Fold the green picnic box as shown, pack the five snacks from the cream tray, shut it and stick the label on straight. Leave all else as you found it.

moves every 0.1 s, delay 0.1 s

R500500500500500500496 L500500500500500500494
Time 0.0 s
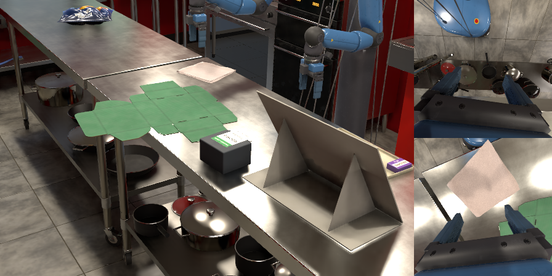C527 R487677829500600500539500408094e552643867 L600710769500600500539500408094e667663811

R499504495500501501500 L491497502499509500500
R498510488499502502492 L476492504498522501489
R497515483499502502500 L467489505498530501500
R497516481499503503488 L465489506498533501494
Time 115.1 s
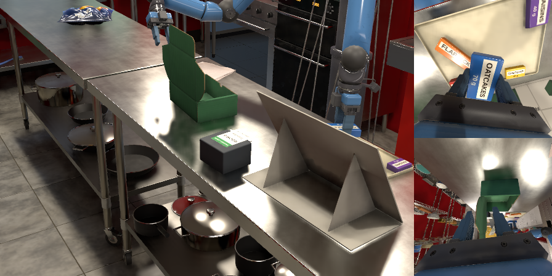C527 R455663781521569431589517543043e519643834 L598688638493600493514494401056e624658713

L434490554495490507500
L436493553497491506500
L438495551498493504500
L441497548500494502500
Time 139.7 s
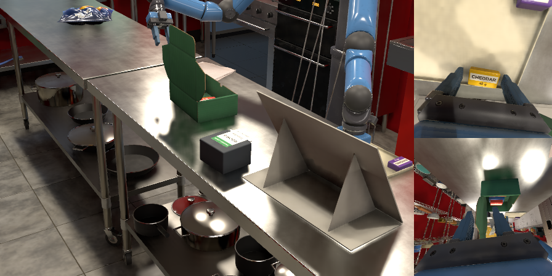C527 R455663781521569431589517543043e519643834 L602708607500600501549500413085e620635684

hold
hold
hold
L500499500500500500492
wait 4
L500480500
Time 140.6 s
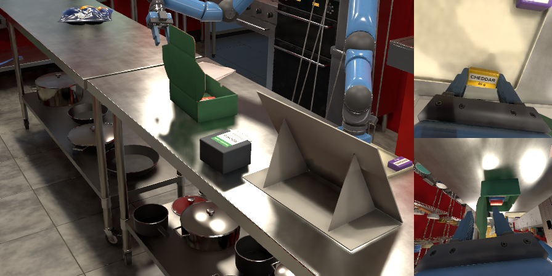C527 R455663781521569431589517543043e519643834 L602708607500600501549500413063e620635684

L499462501
L495464507499502501500
L489475516499505501500
L479481527498509501500
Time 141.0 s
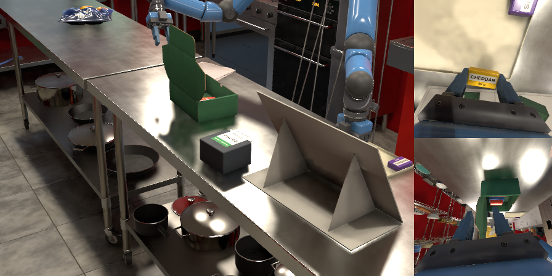C527 R455663781521569431588517543043e519643833 L601696608500600499548500412063e620638686

L471482536497513502500
L463484547496516502500
L457486554495518502500
L452488561495521503500
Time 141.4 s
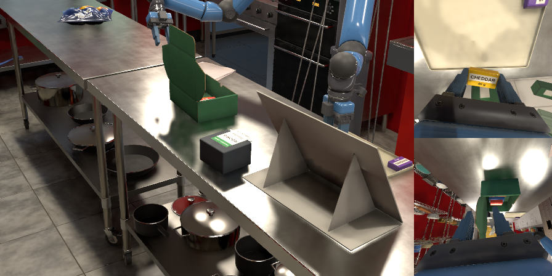C527 R455663781521569431589517543043e519643833 L589688623497600495532496405063e618649700

L449489565496522503500
L447491567496522502500
L447493567496522502500
L448495565497522502500
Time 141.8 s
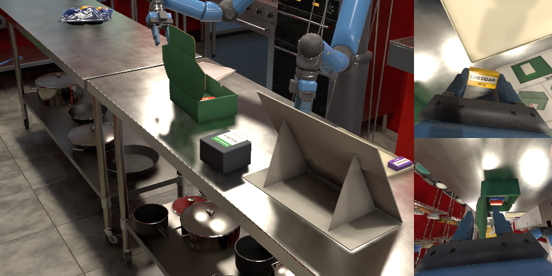C527 R455663781521569431589517543043e519643834 L567683651491599488501489401063e614657718

L450496563497521502500
L452498559498519501500
L454500557500518499500
L452500559501519498500
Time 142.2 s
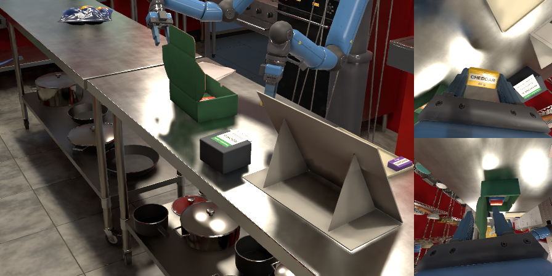C527 R455663781521569431588517543043e519643833 L545681678485598487471483406063e610660730

L448500563501520497500
L445500566501521496500
L444500567502522496500
L444500567502522495500
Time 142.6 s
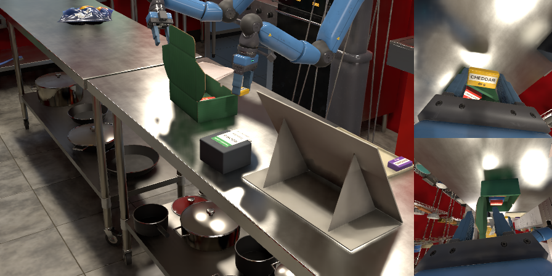C527 R455663781521569431588517543043e519643833 L523681704488599492444486418063e598657736

L446500565502521495500
L450500560502520495500
L455500554503518495500
L462501546502515496500
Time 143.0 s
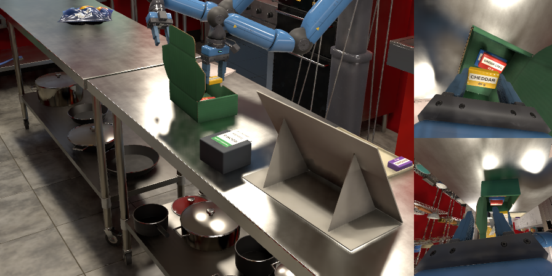C527 R455663781521569431589517543043e519643834 L500682732494600497421494439063e579646743

L470501537502512497500
L480504525501508498500
L489509514501504499500
L496525505501502500500
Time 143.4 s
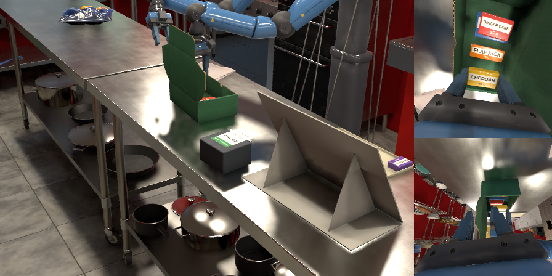C527 R455663781521569431589517543043e519643834 L487683748500600500411500455063e566634749

L499540501
L501542500
L500535500
L500528500
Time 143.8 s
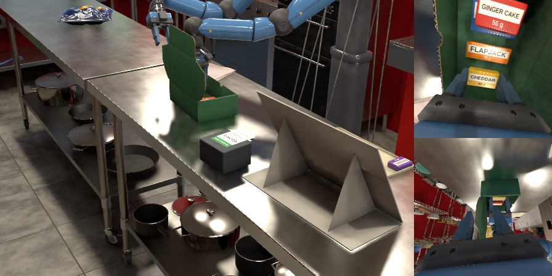C527 R455663781521569431589517543043e519643834 L486697749501600501410501456063e565632750

L500521501500500501510
L500512500
hold
hold
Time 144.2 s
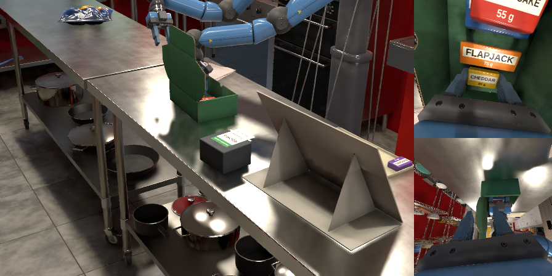C527 R455663781521569431589517543043e519643834 L486707749500600501410500456067e564631750

hold
hold
hold
L500472501
